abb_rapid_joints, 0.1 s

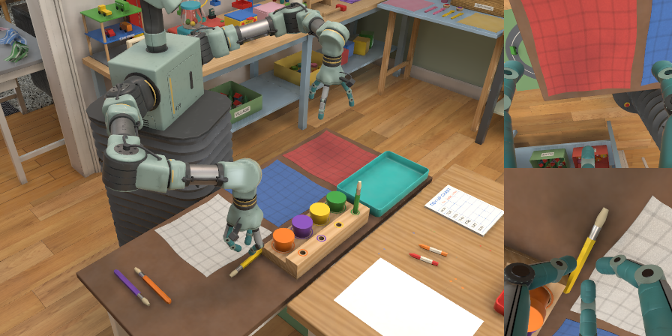R joints 103 59 -114 101 -113 91 38, 474 -369 67, 0 -1 -100, -91 41 0, 24, tips 0 -23 145, 16 9 145, -16 10 145. L joints 105 42 -94 93 -117 116 -77, 517 231 204, 0 0 -100, 0 -100 0, 142, tips 0 82 147, 71 -41 147, -71 -41 147. Torso joints 260. Base. Camera 869 -1228 1009, -32 74 -59, 92 39 -1
T_ROB_R: MoveAbsJ [102.8,58.6,-114.2,101.2,-113.4,91.1,38.0], vmax, fine, tool0;
T_ROB_R: g_MoveTo 24.3;
T_ROB_R: Set_thumb [0.0,-23.0,145.5];
T_ROB_R: Set_index [16.3,9.3,145.1];
T_ROB_R: Set_middle [-16.0,9.6,145.0];
T_ROB_L: MoveAbsJ [104.8,41.6,-94.3,93.1,-117.2,116.2,-77.2], vmax, fine, tool0;
T_ROB_L: g_MoveTo 142.1;
T_ROB_L: Set_thumb [0.0,82.0,146.6];
T_ROB_L: Set_index [71.1,-41.0,146.5];
T_ROB_L: Set_middle [-71.1,-41.0,146.5];
Set_torso [260.4];
Set_base [0.0,0.0,0.0];

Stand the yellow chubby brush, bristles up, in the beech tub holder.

T_ROB_R: MoveAbsJ [100.6,58.5,-114.5,101.0,-113.7,88.3,35.3], vmax, fine, tool0;
T_ROB_R: g_MoveTo 33.0;
T_ROB_R: Set_thumb [0.0,-24.9,146.8];
T_ROB_R: Set_index [21.6,12.2,146.4];
T_ROB_R: Set_middle [-20.9,12.6,146.4];
T_ROB_L: MoveAbsJ [104.8,41.6,-94.3,93.1,-117.2,116.3,-77.2], vmax, fine, tool0;
Set_base [0.1,0.1,0.0];
